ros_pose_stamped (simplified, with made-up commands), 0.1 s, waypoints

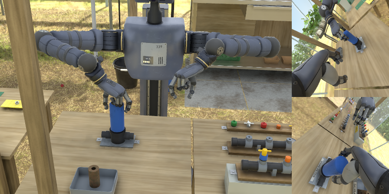R 483 -137 167, 0 0 -100, 13 99 0, 68, tips 14 5 124, 24 88 125, 6 88 125, -10 40 66, -21 39 59. L 488 123 235, 29 -7 -96, -22 97 -14, 46, tips 15 -16 124, 24 -77 125, 6 -78 126, -10 -40 66, -21 -39 60. Base. Camera 1762 42 930, -87 -4 -49, -5 100 0
right_pose: {position: {x: 0.4832, y: -0.1372, z: 0.1669}, orientation: {x: -0.066, y: -0.998, z: 0.001, w: 0.000}}
right_gripper: {position: 0.0676}
right_thumb: {thumb_x: 0.0145, thumb_y: 0.0051, thumb_z: 0.1243}
right_index: {index_x: 0.0237, index_y: 0.0879, index_z: 0.1253}
right_middle: {middle_x: 0.0059, middle_y: 0.0876, middle_z: 0.1253}
right_ring: {ring_x: -0.0097, ring_y: 0.0405, ring_z: 0.0660}
right_little: {little_x: -0.0211, little_y: 0.0390, little_z: 0.0594}
left_pose: {position: {x: 0.4881, y: 0.1234, z: 0.2353}, orientation: {x: -0.121, y: 0.982, z: -0.052, w: 0.139}}
left_gripper: {position: 0.0462}
left_thumb: {thumb_x: 0.0152, thumb_y: -0.0164, thumb_z: 0.1242}
left_index: {index_x: 0.0236, index_y: -0.0775, index_z: 0.1253}
left_middle: {middle_x: 0.0060, middle_y: -0.0776, middle_z: 0.1255}
left_ring: {ring_x: -0.0096, ring_y: -0.0399, ring_z: 0.0661}
left_little: {little_x: -0.0214, little_y: -0.0388, little_z: 0.0598}
base: {forward: 0.0000, left: 0.0000, turn_left: 0.000}

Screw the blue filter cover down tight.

right_pose: {position: {x: 0.4832, y: -0.1368, z: 0.1675}, orientation: {x: 0.064, y: -0.998, z: 0.000, w: 0.000}}
right_gripper: {position: 0.0683}
right_thumb: {thumb_x: 0.0145, thumb_y: 0.0052, thumb_z: 0.1244}
right_index: {index_x: 0.0233, index_y: 0.0878, index_z: 0.1253}
right_middle: {middle_x: 0.0059, middle_y: 0.0874, middle_z: 0.1253}
right_ring: {ring_x: -0.0098, ring_y: 0.0406, ring_z: 0.0651}
right_little: {little_x: -0.0208, little_y: 0.0389, little_z: 0.0594}
left_pose: {position: {x: 0.4877, y: 0.1236, z: 0.2353}, orientation: {x: -0.121, y: 0.982, z: -0.052, w: 0.139}}
left_gripper: {position: 0.0464}
left_thumb: {thumb_x: 0.0150, thumb_y: -0.0166, thumb_z: 0.1241}
left_index: {index_x: 0.0235, index_y: -0.0773, index_z: 0.1253}
left_middle: {middle_x: 0.0058, middle_y: -0.0782, middle_z: 0.1254}
left_ring: {ring_x: -0.0097, ring_y: -0.0399, ring_z: 0.0655}
left_little: {little_x: -0.0212, little_y: -0.0387, little_z: 0.0598}
base: {forward: -0.0001, left: 0.0000, turn_left: 0.000}
